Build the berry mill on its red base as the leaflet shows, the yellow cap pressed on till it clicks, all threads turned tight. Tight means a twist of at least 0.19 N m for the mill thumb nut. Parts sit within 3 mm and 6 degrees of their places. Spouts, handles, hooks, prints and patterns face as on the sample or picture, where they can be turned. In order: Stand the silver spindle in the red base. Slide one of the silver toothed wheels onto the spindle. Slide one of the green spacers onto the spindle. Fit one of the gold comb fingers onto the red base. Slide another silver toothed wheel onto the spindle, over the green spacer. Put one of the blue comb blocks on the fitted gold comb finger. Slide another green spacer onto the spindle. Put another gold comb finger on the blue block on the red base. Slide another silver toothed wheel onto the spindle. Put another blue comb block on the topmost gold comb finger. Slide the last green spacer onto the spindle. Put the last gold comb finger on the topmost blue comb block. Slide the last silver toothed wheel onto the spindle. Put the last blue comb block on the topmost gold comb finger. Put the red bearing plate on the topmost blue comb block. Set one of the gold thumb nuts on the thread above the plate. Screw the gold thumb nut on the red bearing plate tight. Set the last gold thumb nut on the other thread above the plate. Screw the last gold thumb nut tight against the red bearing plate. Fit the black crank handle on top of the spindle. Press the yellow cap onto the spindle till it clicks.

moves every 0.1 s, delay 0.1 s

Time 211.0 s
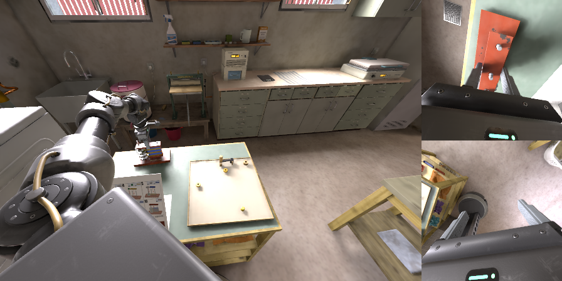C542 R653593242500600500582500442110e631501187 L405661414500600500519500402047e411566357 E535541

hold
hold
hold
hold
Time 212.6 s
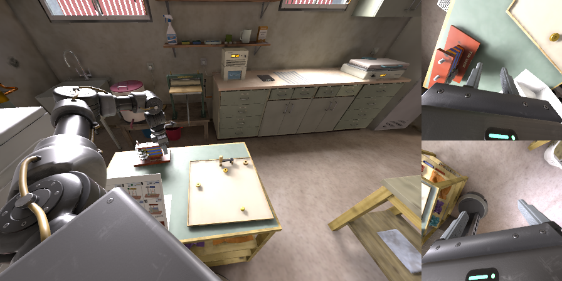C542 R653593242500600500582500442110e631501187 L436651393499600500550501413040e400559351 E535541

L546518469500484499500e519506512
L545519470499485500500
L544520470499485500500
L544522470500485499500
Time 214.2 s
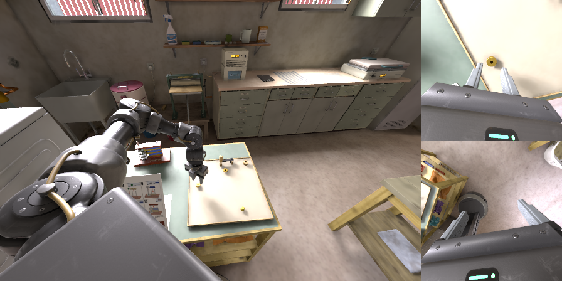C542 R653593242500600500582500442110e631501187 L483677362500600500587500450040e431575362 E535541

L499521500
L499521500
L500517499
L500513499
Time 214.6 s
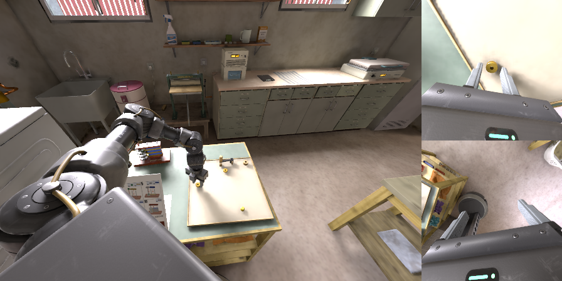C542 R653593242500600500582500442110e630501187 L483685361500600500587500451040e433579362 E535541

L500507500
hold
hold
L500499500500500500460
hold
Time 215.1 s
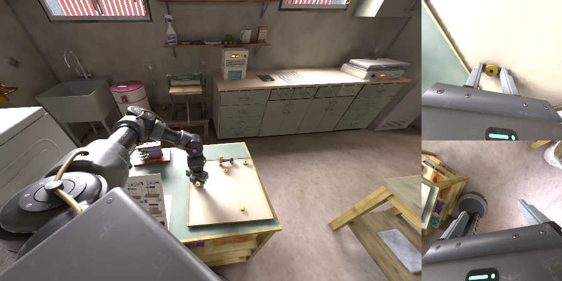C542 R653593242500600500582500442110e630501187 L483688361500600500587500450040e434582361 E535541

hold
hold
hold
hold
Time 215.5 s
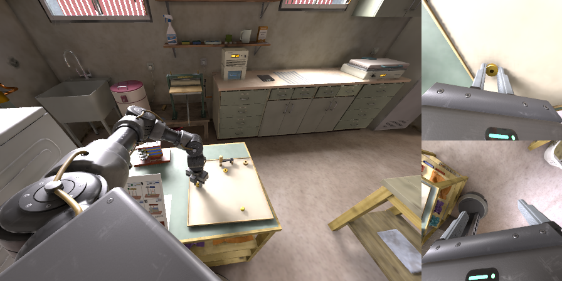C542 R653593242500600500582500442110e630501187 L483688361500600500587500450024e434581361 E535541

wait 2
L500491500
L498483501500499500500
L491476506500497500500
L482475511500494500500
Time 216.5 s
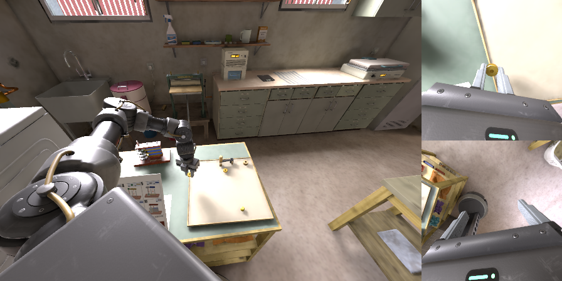C542 R653593242500600500582500442110e631501187 L470672370500600500594500465024e421572360 E535541

L458479527500485500500e468485488
L459480526500484500500e473488489
L459481526500484500500
L458482527500484501500
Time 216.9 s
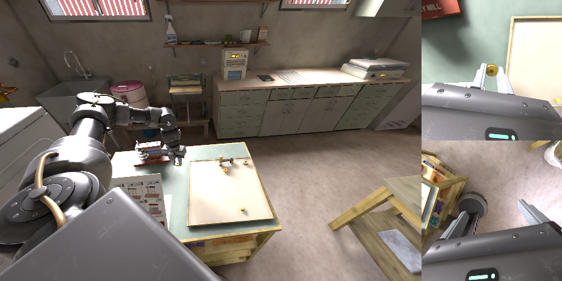C542 R653593242500600500582500442110e630501187 L452663381501600499599499486024e407565355 E535541

L457483528500484501500
L457484528500484501500
L458484528501484500500
L458484527501484500500
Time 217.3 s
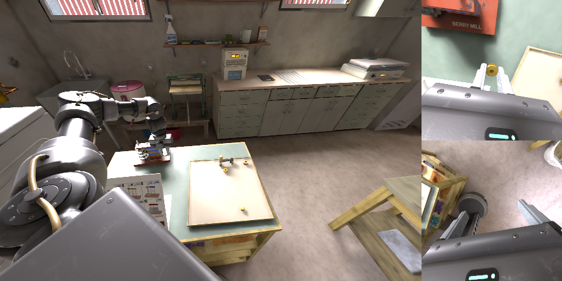C542 R653593242500600500582500442110e630501187 L434656393500600499600500510024e400563351 E535541

L457485527500485500500
L458487528500486501500
L459489528500487501500
L462491526500489501500
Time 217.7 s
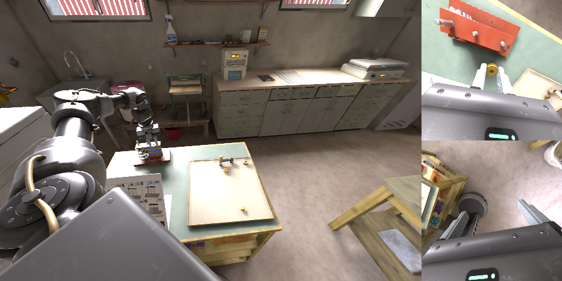C542 R653593242500600500582500442110e631501187 L419651404501600499596499529024e399561351 E535541

L467495521500491501500
L476500516501494501500
L486505510501496501500
L494509504
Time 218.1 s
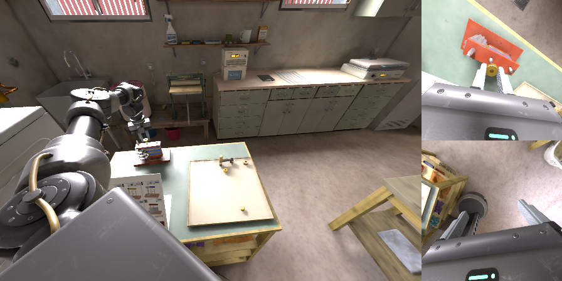C542 R653593242500600500582500442110e630501187 L404649413501600500591500542024e406562355 E535541

L498507501
hold
L500500500
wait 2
L501500500
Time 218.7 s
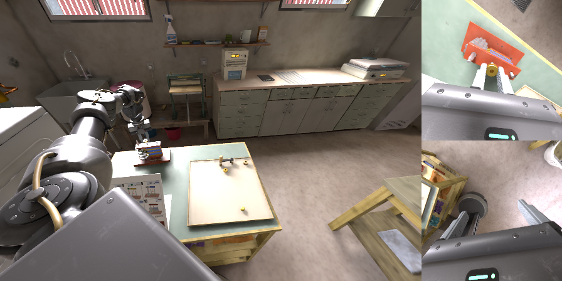C542 R653593242500600500582500442110e630501187 L403651414500600500590500543024e408564356 E535541

L501501500
hold
L500502500
L500503500
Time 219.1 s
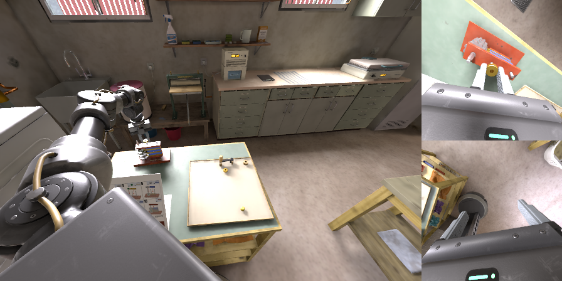C542 R653593242500600500582500442110e630501187 L403652414500600500590500543024e409564356 E535541

L500505499
L500505499
L500505500
L500505500
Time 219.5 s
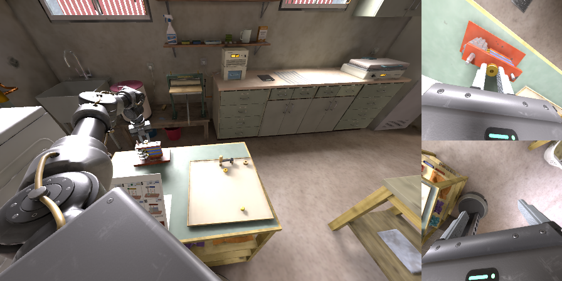C542 R653593242500600500582500442110e630501187 L403654414500600500590500543024e409565356 E535541

L500506500
L500505500
hold
hold
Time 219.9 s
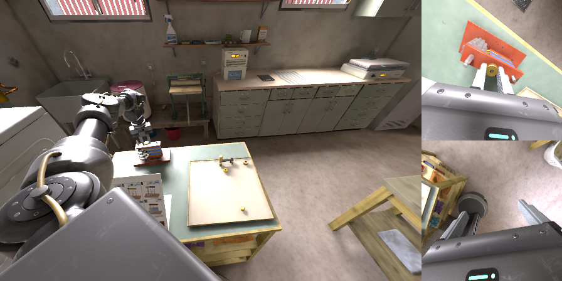C542 R653593242500600500582500442110e630501187 L403656414500600500590500543024e410567356 E535541

L500501500499521500500e502494501
L500501500499543500500
L500501500500553500500
L500501500500554500500
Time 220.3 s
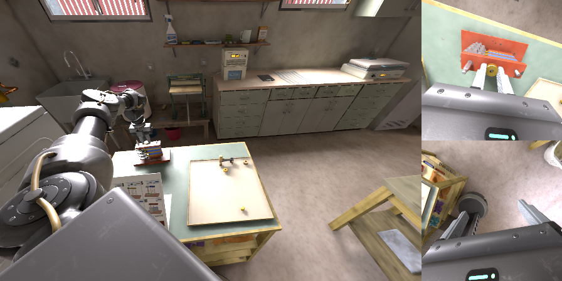C542 R653592242500600500582500442110e630501187 L403655414500600500600500505024e410564357 E535541

L500501500499553500500e503498502
L500501500499553500500e504501501
L500501500500553500500e501503501
L500501500500553500500
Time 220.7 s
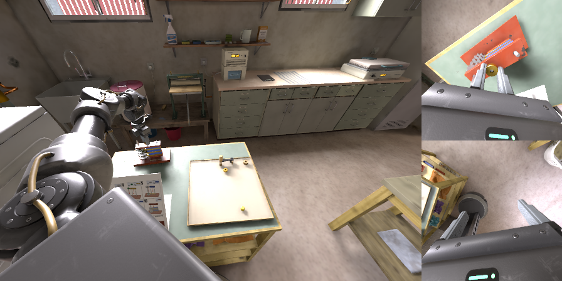C542 R653592242500600500582500442110e630501187 L403655414500600500581500441024e409563357 E535541

L500501500499554500500
L500501500500551500500
L500501500500532500500
hold
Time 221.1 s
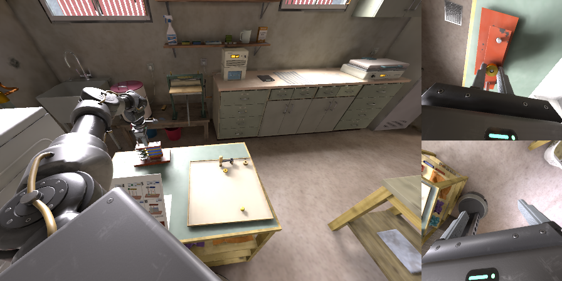C542 R653593242500600500582500442110e631501187 L403657414500600500511500401024e409563356 E535541

hold
hold
L501501500500500500511
L501501500500496500500
L501501500500477500500
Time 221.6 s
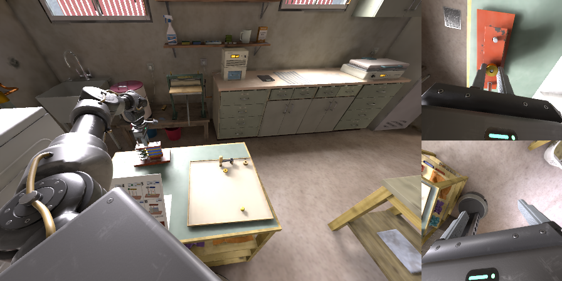C542 R653593242500600500582500442110e631501187 L403657414500600500506500400024e409562356 E535541

L500500500500457500500
L499499500500447500500
L499499499500445500500
L500500500500446500500
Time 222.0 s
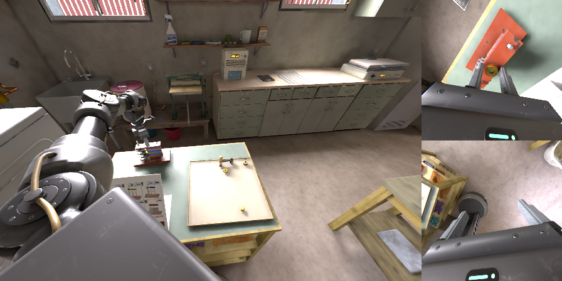C542 R653593242500600500582500442110e631501187 L403657414500600500563500422035e410564356 E535541

L500500500500446500500
L500500500500445500500
L500499500500445500500
L500500500500446500500
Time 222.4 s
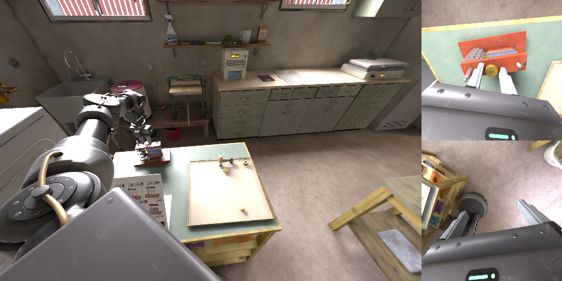C542 R653593242500600500582500442110e631501187 L403657414500600500600500490035e410567356 E535541

L500500500500445500500
L500500500500446500500
L501500500500446500500e499502500
L501500500500446500500
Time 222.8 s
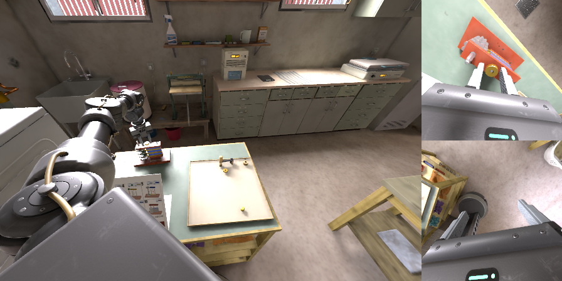C542 R653593242500600500582500442110e631501187 L403657414500600500576500564035e411570357 E535541

L500499500500445500500e499499500
L500499500500446500500
L500500499500445500500
L500501499500445500500e498500500
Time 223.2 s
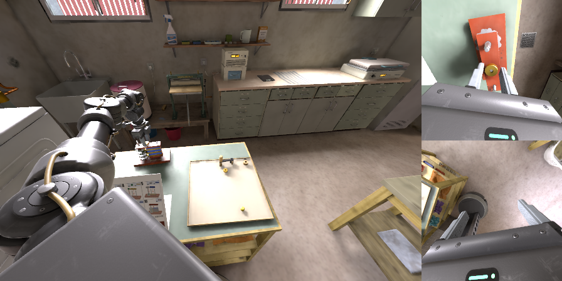C542 R653593242500600500582500442110e630501187 L403656414500600500507500600035e411570356 E535541

L500500499500446500500
L500499500500445500500e500498500
L499500500500445500500
L500500500500445500500e501499501
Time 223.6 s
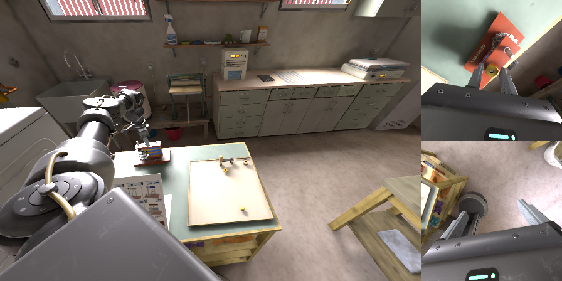C542 R653593242500600500582500442110e631501187 L403656414500600500434500575035e410570356 E535541

L500500499500445500500
L500499500500445500500e501498500
L500500500500445500500
L501500500500446499500e501499500
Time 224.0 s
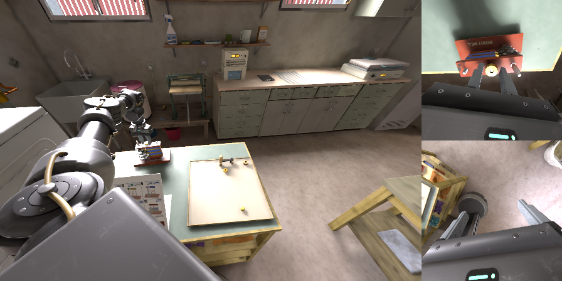C542 R653593242500600500582500442110e630501187 L403656414499600500400499505035e411570356 E535541

L500500499500445500500
L500499500500445500500e500498500
L500500500500449500500
L500500500500468500500
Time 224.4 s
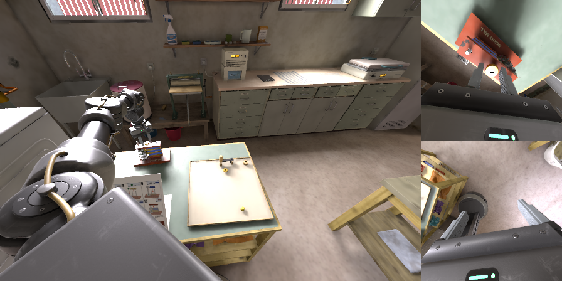C542 R653593242500600500582500442110e631501187 L403656414500600500426500432035e411570357 E535541

L500501499500488500500
hold
L500500500500500500465
L500499500
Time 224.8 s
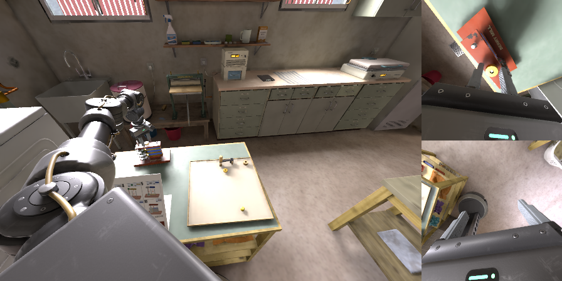C542 R653593242500600500582500442110e631501187 L403656414500600500441500419035e412570357 E535541

hold
hold
hold
hold
L500500500500504500500
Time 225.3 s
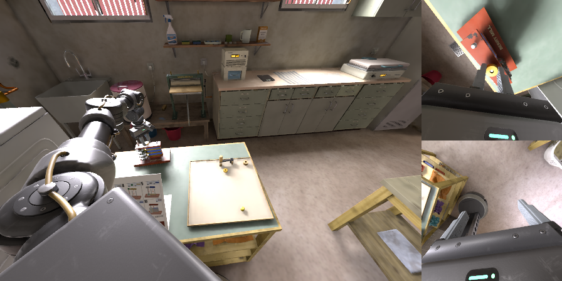C542 R653593242500600500582500442110e631501187 L403656414500600500441500419024e412570357 E535541

L500500500500523500500
L500500500500543500500
L500500500500554500500
L500500500500556500500
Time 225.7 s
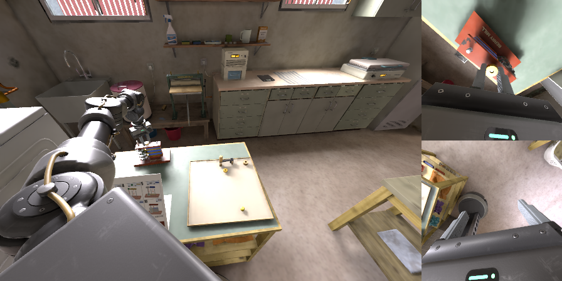C542 R653593242500600500582500442110e630501187 L403656414500600500418500442024e411569357 E535541

L500500500500557500500
L500500500500557500500
L500500500500557500500
L500500500500557500500e497491500
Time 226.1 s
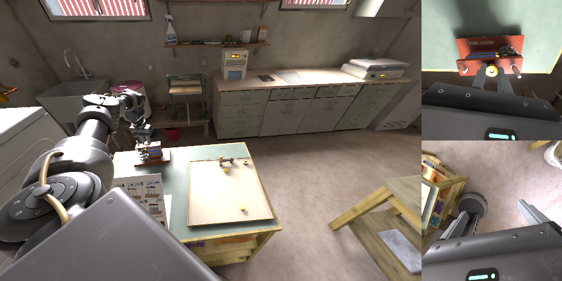C542 R653593242500600500582500442110e631501187 L403656414500600500402500520024e410567356 E535541

L500500500500556500500
L500500500500556500500
L500500500500557500500
L500500500500557500500e500499500
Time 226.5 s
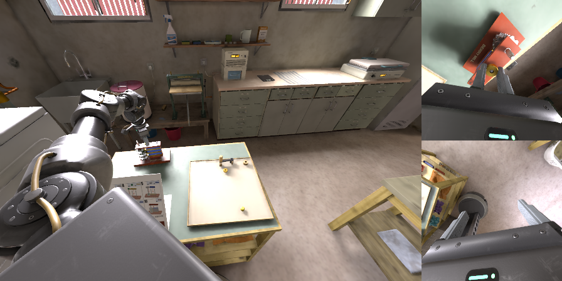C542 R653593242500600500582500442110e630501187 L403656414500600500447500585024e409564356 E535541

L501500500500556500500
L501500500500557500500e500501502
L501500500500556500500
L500500500500556500500e501503501
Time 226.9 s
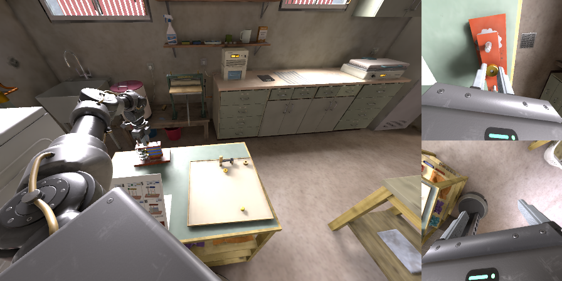C542 R653593242500600500582500442110e631501187 L403656414500600500527500596024e409563356 E535541

L500500500500556500500
L500500500500556500500
L500500500500557500500e501499501
L500500500500557500500e501503501
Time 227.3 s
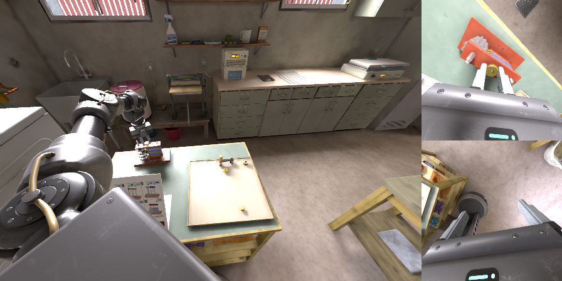C542 R653593242500600500582500442110e630501187 L403656414500600500589500546024e409563356 E535541

L500500500500557500500
L500500500500557500500e502502500
L500500500500556500500
L500500500500556500500e501502500
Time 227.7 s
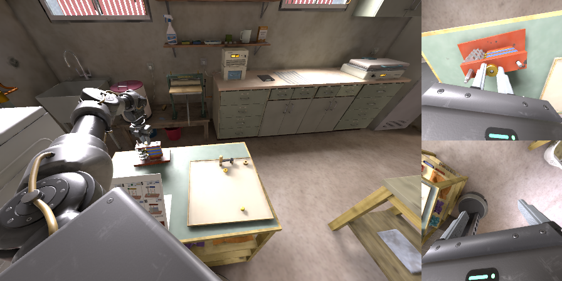C542 R653593242500600500582500442110e630501187 L403656414500600500594500465024e410564356 E535541

L500500500500556500500
L500500500500556500500
L500500500500557500500e500496501
L500500500500552500500
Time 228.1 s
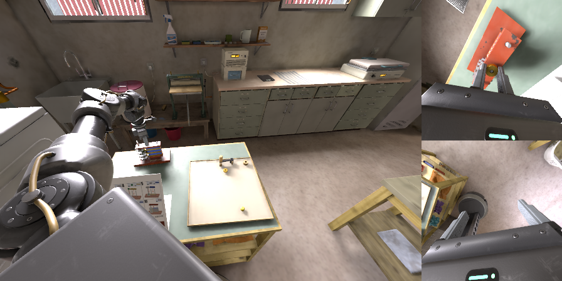C542 R653593242500600500582500442110e631501187 L403657414500600500539500408024e410563356 E535541

L500500500500534500500
hold
hold
hold
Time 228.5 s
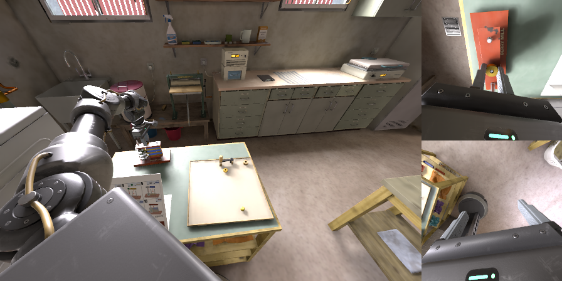C542 R653593242500600500582500442110e630501187 L403656414500600500489500401024e410562356 E535541

L500500500500500500511
hold
hold
hold
hold
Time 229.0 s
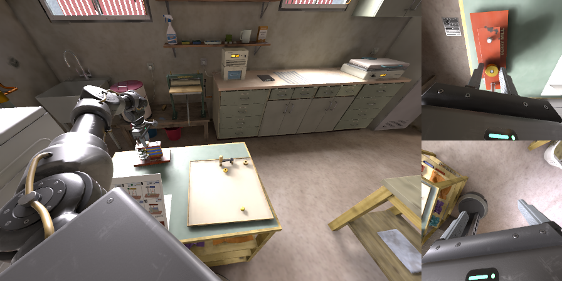C542 R653593242500600500582500442110e630501187 L403656414500600500489500401035e410562356 E535541

hold
L500499500500488500500
L500500500500466500500
L500500500500450500500
L500500500500444500500
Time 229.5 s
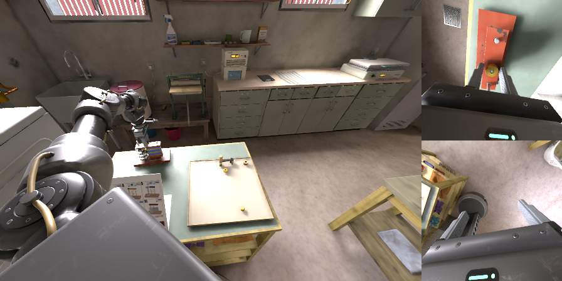C542 R653593242500600500582500442110e630501187 L403656414500600500521500402035e410563357 E535541

L500500500500444500500
L500500500500443500500
L500500500500443500500
L500500500500444500500
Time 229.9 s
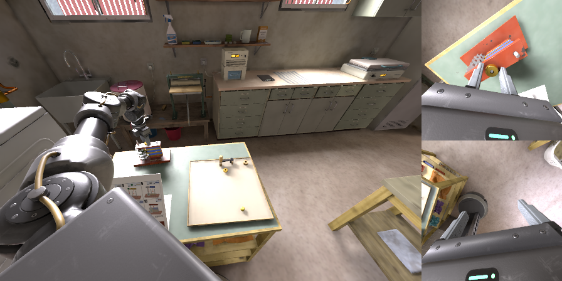C542 R653593242500600500582500442110e630501187 L403656414500600500586499449035e410566356 E535541

L500500499500445500500
L500500499500445500500
L500500500500444500500
L500500500500443500500
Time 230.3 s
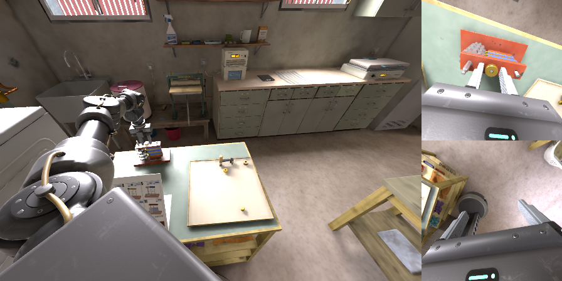C542 R653593242500600500582500442110e630501187 L403656414501600500596499527035e410569356 E535541

L501500500500444500500e501502501
L500499500500444500500e500500501
L500500500500444500500e500500501
L500500500500444500500
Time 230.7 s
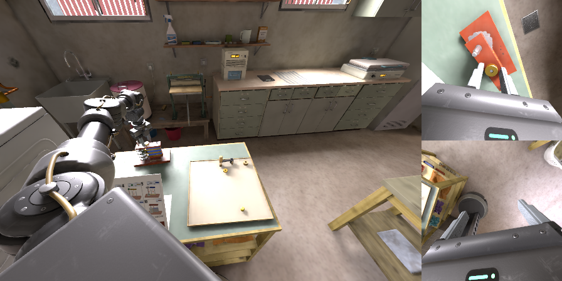C542 R653593242500600500582500442110e631501187 L403657414500600500546499589035e411570356 E535541

L500499500500444500500e500500501
L500500499499444500500e501496500
L500500499500444500500
L501500500500444500500
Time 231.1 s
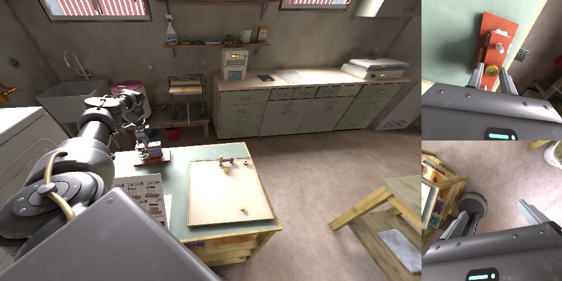C542 R653593242500600500582500442110e631501187 L403656414500600500466500594035e411570356 E535541

L500499500500444500500e502500501
L500500500500444500500
L500500499500443500500e499499500
L500500499500443500500
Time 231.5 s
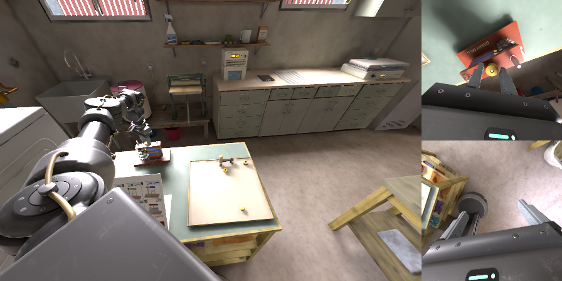C542 R653593242500600500582500442110e630501187 L403656414499600500408499540035e411570356 E535541

L500499500500444500500e501498500
L500500500500444500500
L500500500500444500500e500499500
L500500500500444500500
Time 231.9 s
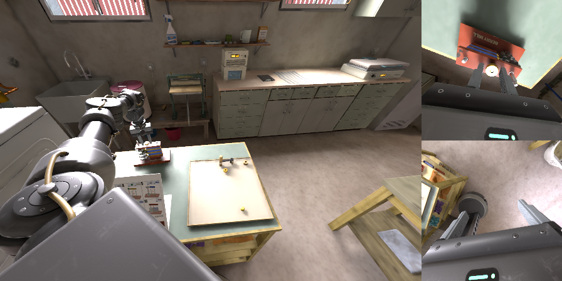C542 R653593242500600500582500442110e630501187 L403656414499600500409499459035e412570357 E535541

L500500499500456500500
L500500499500477500500
hold
hold
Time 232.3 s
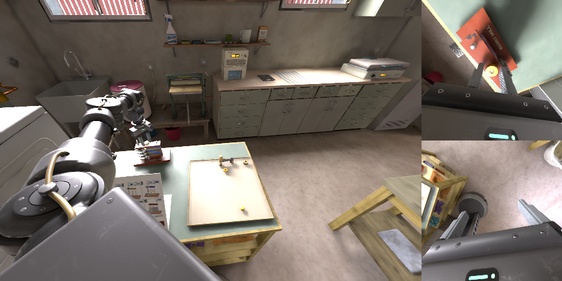C542 R653592242500600500582500442110e630501187 L403656414499600499440499420035e412570357 E535541

L501500500501500500465
hold
hold
hold
